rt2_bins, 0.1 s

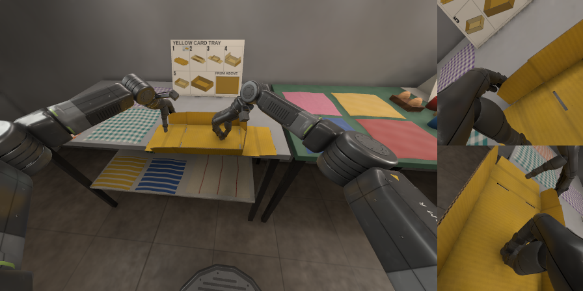R 616 52 857, 0 0 -100, 13 99 0, 0, tips 13 41 124, 22 47 124, 4 49 125, -12 51 122, -28 90 109. L 678 294 877, 0 0 -100, -100 -4 0, 96, tips 16 13 123, 21 -106 124, 4 -106 125, -13 -106 122, -28 -104 102. Base. Head 6 36. Camera 161 10 1267, 70 9 -71, 10 -99 -2

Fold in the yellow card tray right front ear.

0 128 128 128 128 128 128 255 128 128 128 128 128 128 128 128 128 128 128 128 128 128 128 122 127 129 128 128 128 0 128 128 128 128 128 128 128 128 128 128 128 128 128 128 128 128 128 128 128 128
